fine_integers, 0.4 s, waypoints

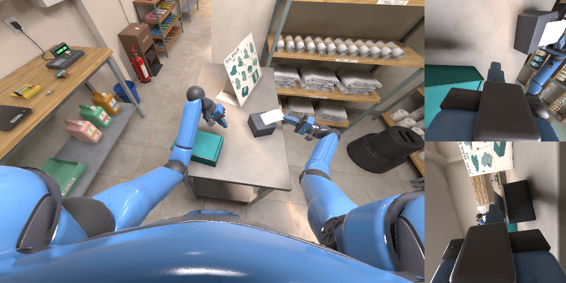R 639 -357 100, 49 87 0, -1 0 -100, 0. L 567 -34 108, 2 -59 -81, -1 -81 59, 0. Base. Camera 100 3 669, 54 3 -84, 6 -100 0
63921,-35713,10000,-15360,4028,-3951,14,56681,-3376,10772,25158,-93,315,0,0,0,0

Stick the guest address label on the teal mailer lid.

64085,-36004,10932,-15361,4019,-3969,0,56669,-3318,10780,25153,-93,316,0,-9,17,4
